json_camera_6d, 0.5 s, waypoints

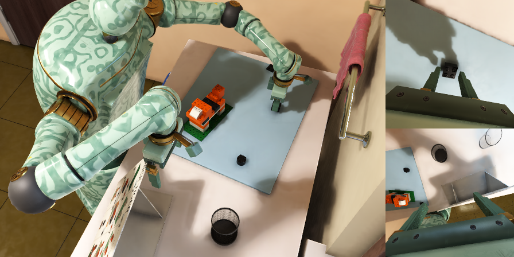R -61 81 945, 2 58 82, -38 76 -53, 110. L 310 -94 1460, 1 58 82, -34 77 -54, 44. Base. Camera 1868, -2 -58 -82
{"right": {"position": [-0.061, 0.081, 0.945], "rotation": [0.924, 0.300, -0.238, -0.382, 0.759, -0.527], "gripper": 0.110}, "left": {"position": [0.310, -0.094, 1.460], "rotation": [0.941, 0.269, -0.205, -0.337, 0.772, -0.538], "gripper": 0.044}, "base": [0.000, 0.000, 0.000]}

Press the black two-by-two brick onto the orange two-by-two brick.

{"right": {"position": [-0.062, 0.081, 0.945], "rotation": [0.924, 0.300, -0.238, -0.382, 0.759, -0.526], "gripper": 0.110}, "left": {"position": [0.311, -0.087, 1.470], "rotation": [0.941, 0.267, -0.206, -0.337, 0.773, -0.538], "gripper": 0.043}, "base": [0.000, 0.000, 0.000]}
